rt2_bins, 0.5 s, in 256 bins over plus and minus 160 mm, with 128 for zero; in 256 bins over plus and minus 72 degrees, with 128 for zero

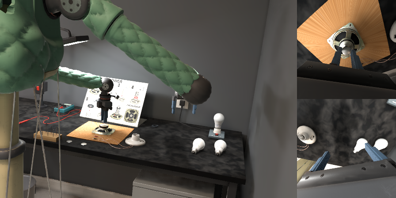R 672 -611 201, 0 0 -100, 47 -88 0, 110. L 680 -147 80, 0 0 -100, -72 -70 0, 28. Base. Camera -1024 -777 659, 95 21 -23, 23 -97 8

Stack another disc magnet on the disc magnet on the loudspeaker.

0 128 128 128 128 128 128 0 128 128 117 128 128 128 255 128 128 128
